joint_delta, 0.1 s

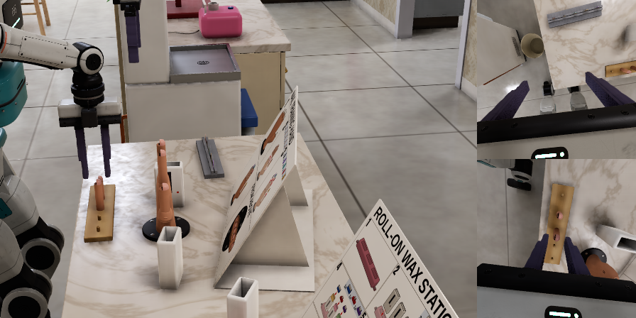R joints -28 114 16 121 -79 67 -55, 360 -367 107, 0 0 -100, 100 5 0, 36. L joints 116 10 -94 81 115 -94 72, 440 -4 276, 0 0 -100, 0 -100 0, 128. Torso joints 348. Base. Camera 559 -1841 802, 7 91 -42, 100 -8 -1

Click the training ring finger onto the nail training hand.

R452508498496472457511500 B500500500
